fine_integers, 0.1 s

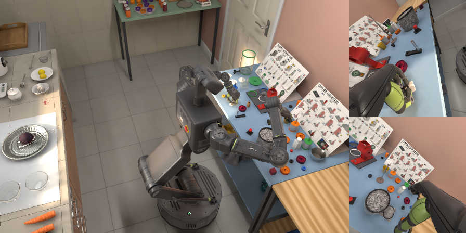R 450 -198 301, 0 0 -100, 100 0 0, 96, tips 15 -12 123, 21 106 124, 4 106 125, -13 107 122, -28 104 102. L 461 285 7, 0 0 -100, -46 89 0, 3, tips 18 -33 106, 18 -57 108, 6 -44 68, -10 -41 61, -22 -40 56. Base. Camera -559 -1071 1569, 26 64 -72, 93 -37 0
45035,-19750,30119,-22206,-22201,33,9600,1493,-1201,12307,2112,10563,12425,394,10631,12533,-1256,10666,12163,-2816,10434,10224,46135,28550,678,7447,-30466,14,263,1752,-3259,10647,1840,-5693,10813,630,-4352,6836,-960,-4085,6111,-2165,-4022,5553,0,0,0

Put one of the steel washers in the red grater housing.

45032,-19736,30124,-22206,-22207,18,9600,1492,-1200,12307,2112,10562,12425,393,10631,12533,-1256,10666,12164,-2816,10434,10224,46182,28505,1306,7518,-30469,-37,64,1740,-3374,10538,1845,-5400,10683,623,-4350,6852,-969,-4116,6123,-2143,-4023,5549,0,0,0
